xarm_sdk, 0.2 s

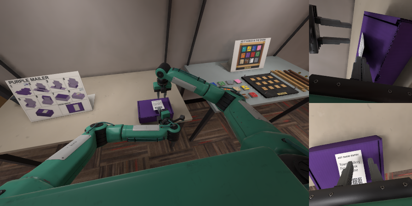R 626 -149 913, -1 -1 -100, -1 -100 1, 35. L 531 -116 891, 94 13 -31, -31 -1 -95, 0. Base. Camera 132 -14 1449, 63 -11 -77, -17 -99 0
right.set_servo_cartesian([625.8, -149.1, 913.5, 179.7, 0.3, -0.3])
right.set_gripper_position(269)
left.set_servo_cartesian([531.0, -116.2, 890.8, -108.1, 2.1, -82.6])
left.set_gripper_position(1)
base.move(0.0, 0.0, 0.0)

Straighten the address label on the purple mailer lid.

right.set_servo_cartesian([625.9, -119.2, 888.4, 179.7, 0.2, -0.3])
left.set_servo_cartesian([530.8, -116.6, 891.2, -108.0, 2.1, -82.6])
left.set_gripper_position(2)
base.move(0.0, -0.2, 0.0)
